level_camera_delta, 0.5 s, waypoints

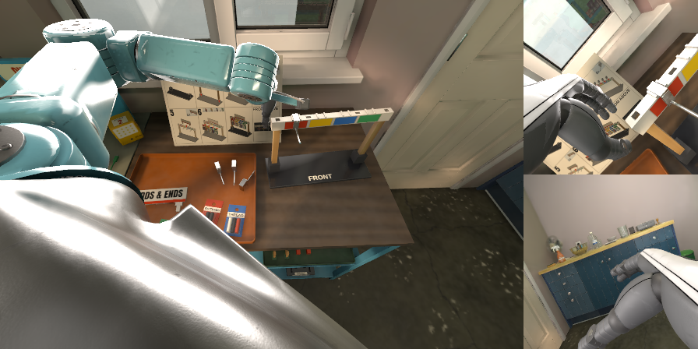R 500 502 -233, 45 34 83, 89 -25 -38, 96, tips 15 -12 123, 21 106 124, 4 106 125. L 13 353 434, 0 99 13, -10 13 -99, 45, tips 15 -17 124, 21 -77 125, 4 -77 125. Base. Head 38 55. Camera 602, 0 82 57, 100 0 0

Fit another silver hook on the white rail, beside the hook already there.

R500500500 L441607464502524542500t500500500i500500500m501500499 E499500
